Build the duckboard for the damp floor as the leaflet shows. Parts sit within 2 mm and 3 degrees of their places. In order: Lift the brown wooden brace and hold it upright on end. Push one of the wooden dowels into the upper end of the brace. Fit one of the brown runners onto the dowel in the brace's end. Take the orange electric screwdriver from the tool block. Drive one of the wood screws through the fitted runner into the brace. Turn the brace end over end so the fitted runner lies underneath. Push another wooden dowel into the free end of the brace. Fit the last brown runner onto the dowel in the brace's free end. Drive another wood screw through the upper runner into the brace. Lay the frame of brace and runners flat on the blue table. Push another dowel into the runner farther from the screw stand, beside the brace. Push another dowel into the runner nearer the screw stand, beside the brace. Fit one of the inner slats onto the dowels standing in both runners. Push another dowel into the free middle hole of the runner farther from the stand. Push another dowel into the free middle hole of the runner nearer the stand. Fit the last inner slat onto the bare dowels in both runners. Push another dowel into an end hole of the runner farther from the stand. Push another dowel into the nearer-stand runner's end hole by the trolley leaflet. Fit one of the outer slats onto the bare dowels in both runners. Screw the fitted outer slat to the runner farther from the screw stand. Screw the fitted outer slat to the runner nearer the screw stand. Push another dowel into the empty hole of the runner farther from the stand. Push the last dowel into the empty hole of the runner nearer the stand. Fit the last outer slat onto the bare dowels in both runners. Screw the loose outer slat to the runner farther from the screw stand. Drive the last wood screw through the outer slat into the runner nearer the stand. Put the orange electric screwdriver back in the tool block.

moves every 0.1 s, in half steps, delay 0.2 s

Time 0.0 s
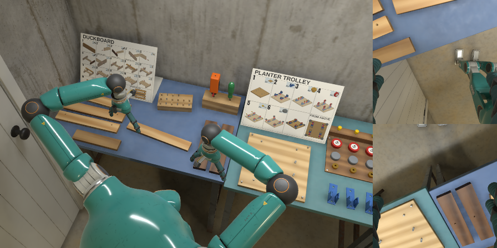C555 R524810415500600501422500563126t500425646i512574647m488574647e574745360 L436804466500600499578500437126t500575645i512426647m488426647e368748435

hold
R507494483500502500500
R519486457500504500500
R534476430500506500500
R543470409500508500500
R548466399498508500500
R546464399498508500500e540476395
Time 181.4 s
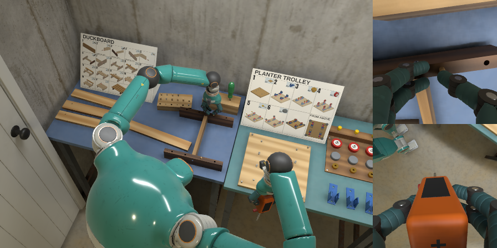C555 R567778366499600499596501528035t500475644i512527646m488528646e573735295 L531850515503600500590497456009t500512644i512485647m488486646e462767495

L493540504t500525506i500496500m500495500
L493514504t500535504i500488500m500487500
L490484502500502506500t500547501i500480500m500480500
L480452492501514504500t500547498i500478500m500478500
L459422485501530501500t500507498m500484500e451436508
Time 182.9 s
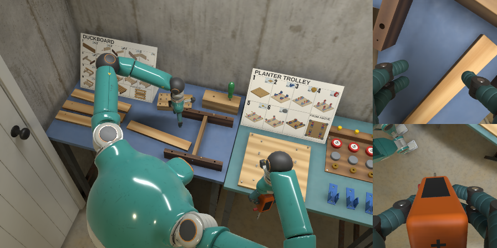C555 R567778367499600499596501528035t500475644i512527646m488528646e573735295 L482845497501600501500501400066t500543645i512459647m488459647e417754499

L416526469500558503500
L430536474499546501500
L459544485499526501500
L487542496499510501500
L500528500
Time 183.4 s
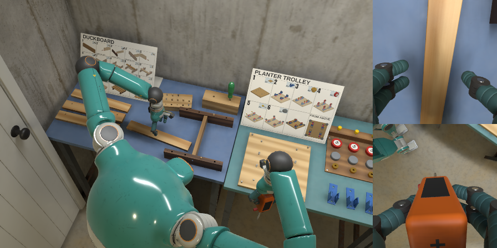C555 R567778367499600499596501528035t500475644i512527646m488527646e573736295 L465852491501600501461501408066t500543645i512459647m488459647e402754495

hold
hold
hold
hold
hold
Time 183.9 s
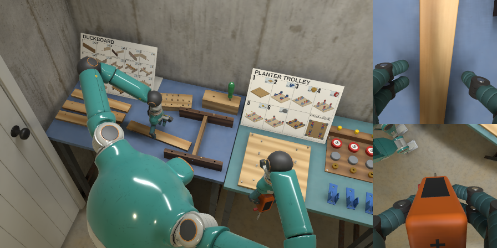C555 R567778367499600499596501528035t500475644i512527646m488527646e573736295 L465856491500600500460500408066t500543645i512459647m488459647e403756496

L500498500
hold
hold
hold
L497522500500502500500
L497540500500504500500
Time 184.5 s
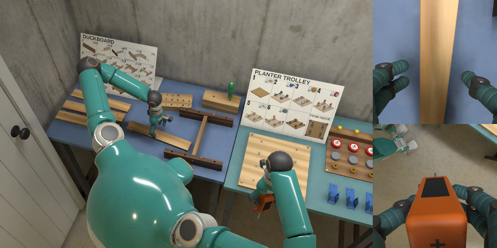C555 R567778367499600499596501528035t500475644i512527646m488527646e573736295 L466856491500600500460500408066t500543645i512459647m488459647e403756496

L497546500
L497540500500502500500t500496500i500504500m500504500
L499534499t500488500i500512500m500512500
L499526499t500488500i500512500m500512500
L500516500t500492500i500507500m500507500
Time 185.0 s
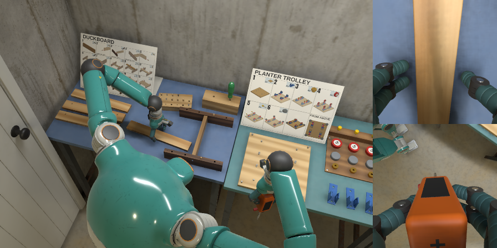C555 R567778367499600499596501528035t500475644i512527646m488527646e573736295 L465865491500600500458500409058t500538645i512463647m488463647e406761498

Lt500491498i500507499m500507499
Lt500475492i500518495m500517495
Lt500463484i500529490m500528490
Lt500463484i500529490m500528490
Lt500462483i500531490m500530490
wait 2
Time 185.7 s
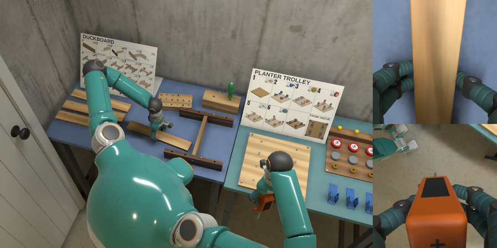C555 R567778367499600499596501528035t500475644i512527646m488527646e573736295 L465867491500600500458501409045t500531644i512469646m488469646e407762498

E500508
E500531
E500558
E500575
E500570
hold
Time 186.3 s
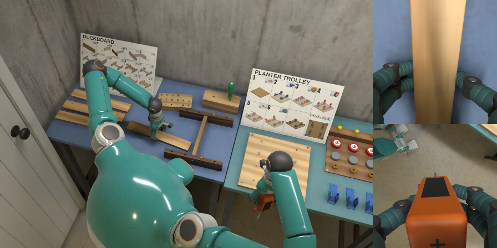C555 R567778367499600499596501528035t500475644i512527646m488527646e573736295 L465867491500600500458501409045t500531644i512469646m488469646e407762498

hold
hold
hold
hold
hold
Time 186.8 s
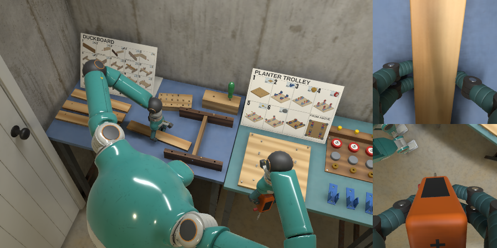C555 R567778367499600499596501528035t500475644i512527646m488527646e573736295 L465867491500600500458501409045t500531644i512469646m488469646e407762498

hold
L497470500e491478494
L503436500500496500500
L527414495500476500500
L551414491500454500500
L566424489500440500500
L573438490497434500500
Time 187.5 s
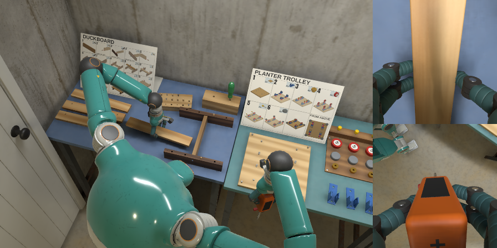C555 R567778367499600499596501528035t500475644i512527646m488527646e573736295 L470851490501600501475501403045t500531644i512469646m488469646e406755497

L580450489497430500500e568484510
L586462486500430500500e579486510
L589480486500432500500e586494509
L593496484499430499500e592504508
L595498486501430499500
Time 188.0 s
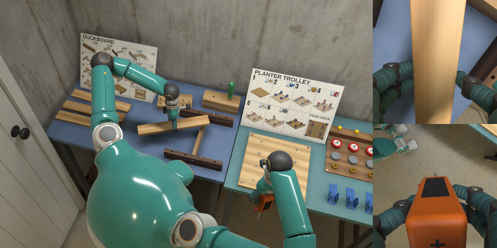C555 R567778367499600499596501528035t500475644i512527646m488527646e573735295 L490840487500600500530500405045t500531644i512469646m488469646e425752499

L596498484500430500500
L597496486499430499500
L595500486500432497500
L587506487501436499500
L575512489500444500500e575510478
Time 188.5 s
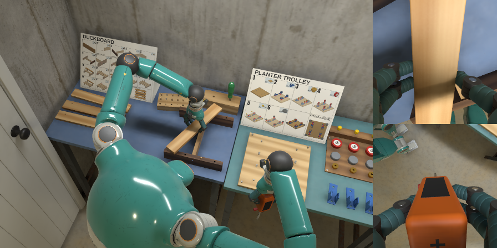C555 R567778367499600499596501528035t500475644i512527646m488527646e573736295 L515839483500600500582500442045t500531644i512469646m488469646e449754498

L547526492500466500500
L517534497501488499500
L500528500
hold
hold
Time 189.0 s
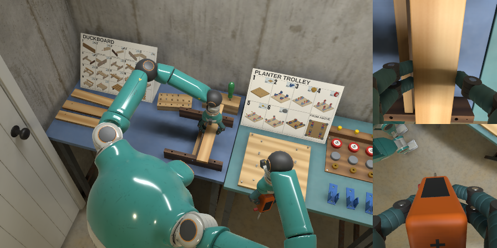C555 R567778367499600499596501528035t500475644i512527646m488527646e573735295 L528846481500600500596500472045t500531644i512469646m488469646e461758495

hold
L487504502499500501500
L477508503
L480510503
L493510502
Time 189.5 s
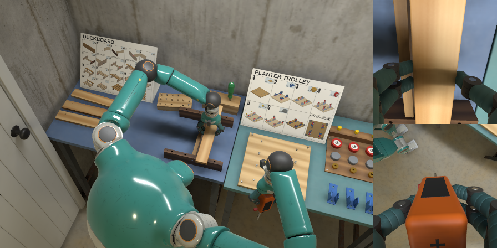C555 R567778367499600499596501528035t500475644i512527646m488527646e573735295 L526847481499600500596501472045t500531644i512469646m488469646e459758496

hold
hold
hold
hold
L499504499
L499510499
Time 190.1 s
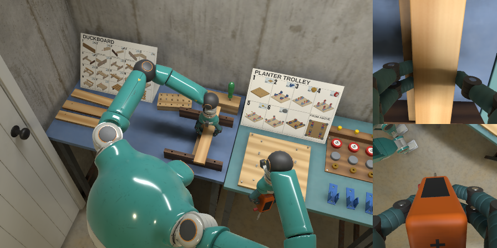C555 R567778367499600499596501528035t500475644i512527646m488527646e573735295 L525848482499600500596501472045t500531644i512469646m488469646e459759496

L500514500
L500514500
L500516500
L499522501500500503500
L499526501t500463485i500532489m500531490
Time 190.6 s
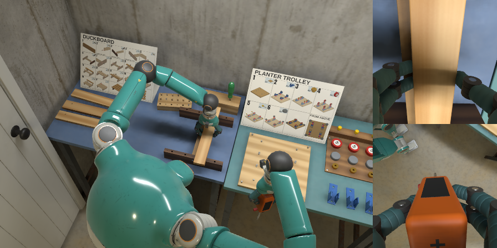C555 R567778366499600499596501528035t500475644i512527646m488527646e573735295 L525850482500600500596500472045t500531644i512468646m488469646e459760496

L497532500
hold
hold
hold
hold
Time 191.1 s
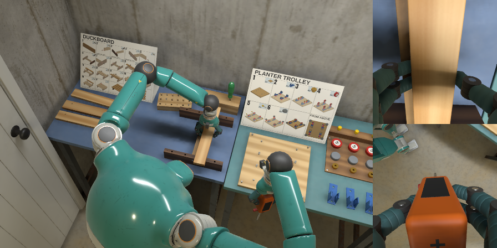C555 R567779366499600499596502528035t500475644i512527646m488527646e573735295 L526851481499600501596501472045t500530644i512468646m488468646e460761495

hold
L499516501500500500500t500473490i500523494m500523494
L500506500t500492498i500507499m500507499
L500502500t500501500i500499500m500499500
L500498500t500502500i500498500m500498500
L500478500500500497500t500503500i500498500m500498500
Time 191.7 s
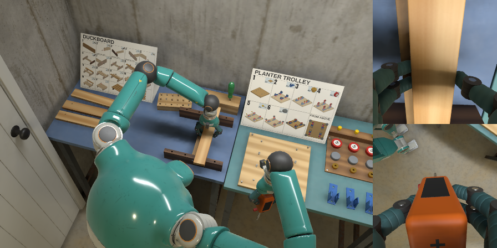C555 R567778367499600499596501528035t500475644i512527646m488527646e573736295 L526850481499600501596502472048t500531644i512466646m488466646e460761496

L497458497t500503500i500498500m500498500
L493464479499500499500
L487488459t500497502i500504501m500504501
L484500451t500490502i500512501m500512501
L484502448t500489501e504486496
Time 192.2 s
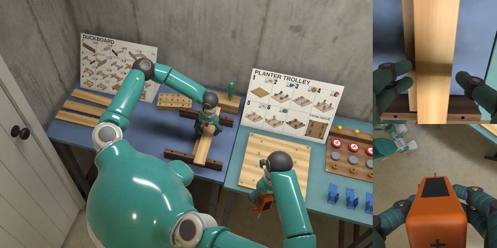C555 R567778367499600499596501528035t500475644i512527646m488527646e573735295 L524844476500600500596500472050t500533645i512466647m488466647e458757496

L484502448t500488500i500512500m500512500
L485500449t500495499i500504499m500504499
L485502449t500484494i500513496m500513496
L486502448t500498500i500503500m500503500
L485500449t500488496i500510497m500510497
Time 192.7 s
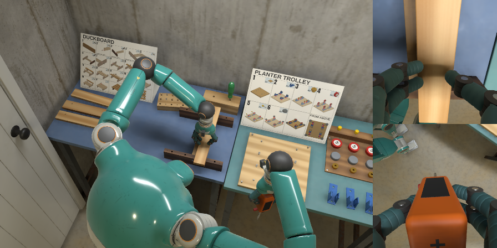C555 R567778367499600499596501528035t500475644i512527646m488527646e573735295 L520844463500600500596500472021t500518644i512480646m488480646e460754495

L485502449t500504503i500499502m500499502
L488512458t500494499i500506499m500506499
L491522469t500506503i500497502m500497502
L494526483i500498501
L497528494
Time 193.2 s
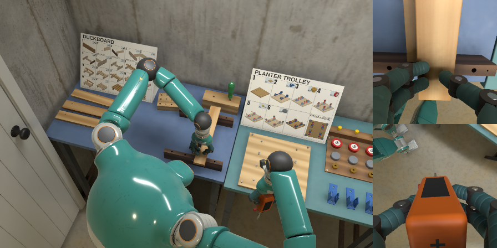C555 R567778367499600499596501528035t500475644i512527646m488527646e573735295 L517846452500600500596500472009t500512644i512486645m488487645e464755493

L497536497t500507502i500497501m500496501
L497544497t500508503i500496502m500495502
L496544499t500509503m500495503
Lt500507503i500496503m500495503
R494472494504500496500 L503502503500500500500t500499501i500501501m500500501
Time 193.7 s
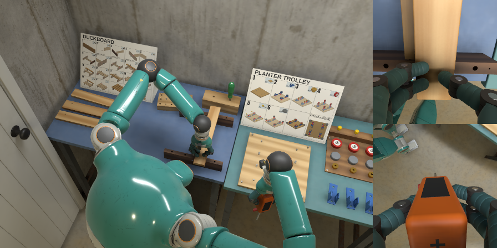C555 R567778366499600499596501528035t500475644i512527646m488527646e573735295 L517846451501600501596499472010t500512643i512485644m488485644e464755493

Lt500493498i500505499m500505499
Lt500490496i500508498m500508498
Li500508498m500508498
Lt500496499i500506499
R500500500500500500500 L500500500t500514506i500492504m500491504
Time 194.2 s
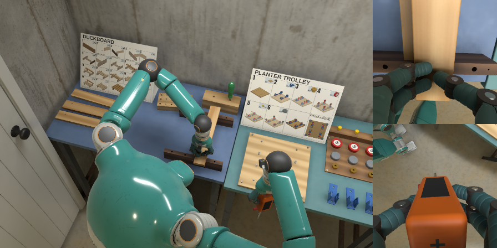C555 R566775366501600501596499528035t500475644i512527646m488527646e572735294 L517847452501600501596500472000t500504640i512492643m488492643e464755493

L500488500t500516506i500489504m500489504
L501470501i500489503m500489503
L509472531i500495501m500495501
L518486573
L526498600
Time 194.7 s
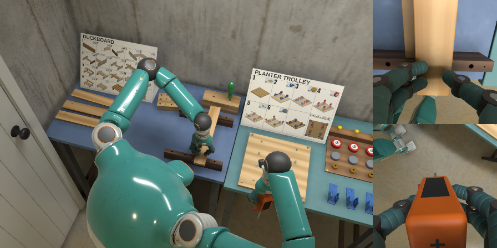C555 R566775365501600501596499528035t500475644i512527646m488527646e572735294 L519842456501600501596499472020t500519646i512482647m488482647e462753493

L527500607
L529500606e485508504
L529498606
L529498606501500499500
R501500501 L529502606
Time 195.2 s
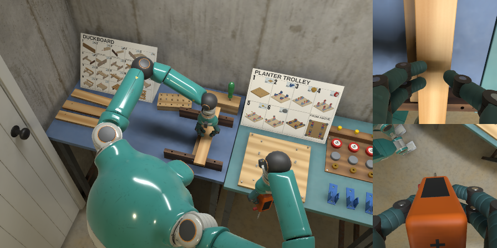C555 R566775366501600501596499528035t500475644i512527646m488527646e572735293 L527841484501600501596499472021t500519646i512482647m488482647e457755496

L527500607
L527498604
L523506589
L517516566
L511526538
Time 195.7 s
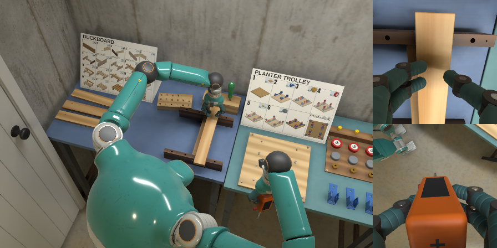C555 R566775366501600501596499528035t500475644i512527646m488527646e572735294 L533841509501600501596499472021t500519646i512482647m488482647e462762495

L506526514
L501526504
L500524500
L499524501
hold
